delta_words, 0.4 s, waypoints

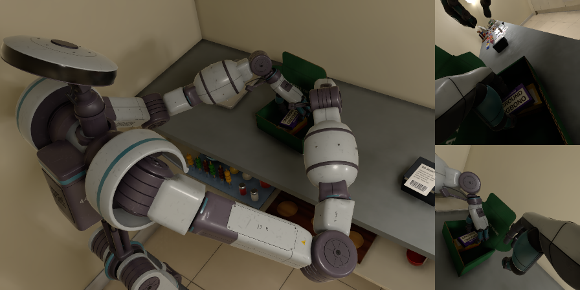R 189 1111 1223, 5 96 27, 24 -28 93, 34, tips 15 30 152, 31 83 155, 3 86 156. L 103 1288 1400, 11 99 12, -82 2 57, 51, tips 22 -22 153, 30 -93 154, 6 -93 154. Base. Camera 2215, -11 71 70, 99 15 0

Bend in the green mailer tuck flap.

R left 1 up 58 away 81 tipnear 7 cw 19 tipleft 3 close 1t504501501i500501500m502499499 L down 8 near 1 tipaway 0 close 15t500492499i500505499m500503499 B500500500
